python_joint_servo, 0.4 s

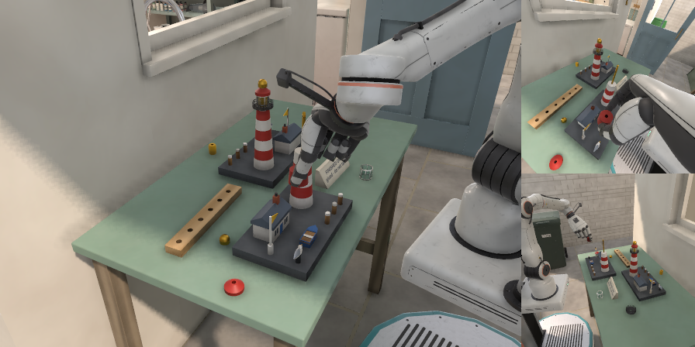R joints -71 -3 111 -73 106 115, 361 336 231, 32 18 -93, 45 -89 -2, 16, tips 21 40 176, 21 93 178, 9 63 89, -14 60 80, -31 60 72. Torso joints 410. Base. Camera -68 939 666, 57 -64 -51, -76 -65 -2
arm.servo_j([-1.232, -0.051, 1.929, -1.269, 1.859, 2.001])
arm.gripper.move(0.016)
arm.move_thumb(0.021, 0.040, 0.176)
arm.move_index(0.021, 0.093, 0.178)
arm.move_middle(0.009, 0.063, 0.089)
arm.move_ring(-0.014, 0.060, 0.080)
arm.move_little(-0.031, 0.060, 0.072)
torso.move(0.410)
base.move(0.000, 0.000, 0.000)

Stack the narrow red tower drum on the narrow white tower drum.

arm.servo_j([-1.075, -0.169, 1.898, -1.338, 1.924, 1.785])
arm.gripper.move(0.001)
arm.move_thumb(0.022, 0.052, 0.173)
arm.move_index(0.023, 0.080, 0.175)
